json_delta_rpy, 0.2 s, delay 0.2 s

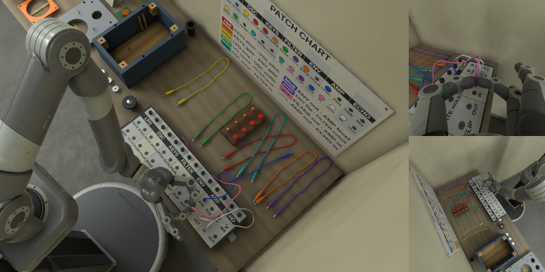R 367 -299 107, 15 -93 -33, -99 -17 2, 3, tips 0 -16 159, 30 90 178, 0 10 161, -30 91 178. Base. Camera 311 -425 1184, 23 22 -95, 66 -75 -2

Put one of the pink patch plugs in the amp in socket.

{"arm": {"position": {"x": -0.1, "y": -0.3, "z": -9.2}, "grip": 0.00, "index": {"index_x": 0.0, "index_y": 1.3, "index_z": -0.5}, "ring": {"ring_x": 0.0, "ring_y": 1.6, "ring_z": -0.4}}}
